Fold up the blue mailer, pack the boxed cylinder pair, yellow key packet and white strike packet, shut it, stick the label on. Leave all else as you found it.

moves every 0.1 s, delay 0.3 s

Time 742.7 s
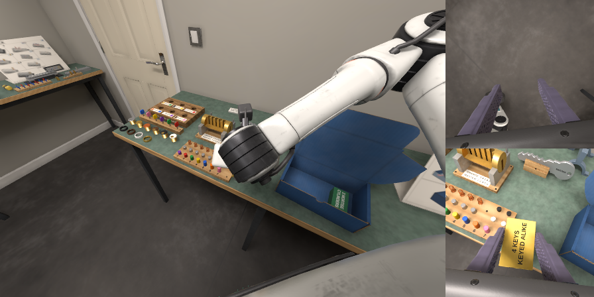C545 R518594326513579560598500479055e573519317 L329594218500600500452501588066e381538166 E485545

R499501501 B500500495
B502500491
B503500484
B504500476
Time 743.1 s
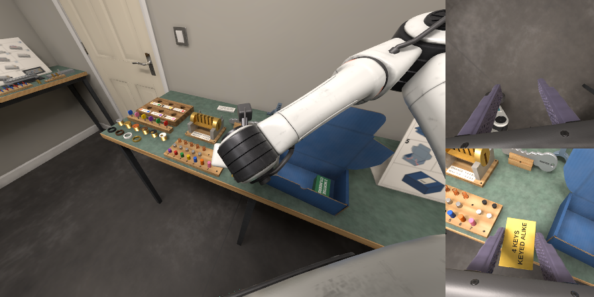C545 R518594326513579560598500479055e575519314 L329594217500600500452500588066e381538165 E485545

B505500469
L500500501 B506500463
L500500501 B507499458
R501500500 B509499452
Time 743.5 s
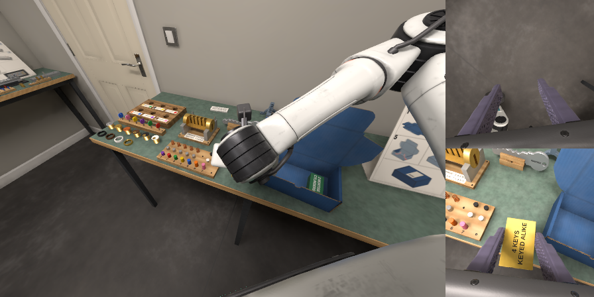C545 R518594326513579560598500479055e574519315 L329594217500600500452500588066e382538163 E485545

L500499501 B510500446
B510500441
B511499437
L501500500 B512499433
